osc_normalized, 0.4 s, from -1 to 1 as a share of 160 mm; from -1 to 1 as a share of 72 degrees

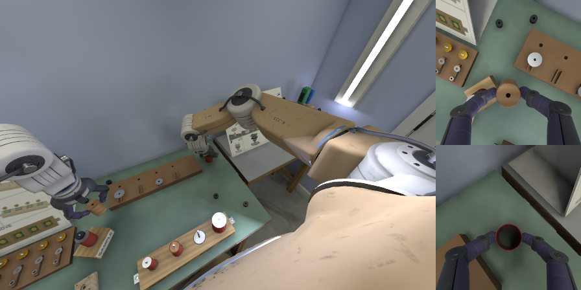R 531 -322 45, 32 -39 -87, -77 -64 0, 37, tips 0 -26 146, 0 27 147. L 495 150 137, 21 8 -98, 35 -94 0, 32, tips 0 24 146, 0 -24 147. Base. Camera 85 -50 611, 58 -44 -69, -60 -80 0

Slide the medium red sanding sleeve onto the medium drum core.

[-0.004, 0.009, 0.100, 0.000, 0.001, 0.007, 0.69, 0.000, 0.037, -0.018, 0.000, -0.060, -0.023, -0.368, -0.449, 0.107, -0.002, 0.001, -0.146, 0.73, 0.000, 0.000, 0.000, 0.000, 0.000, 0.000, 0.000, 0.000, 0.000]
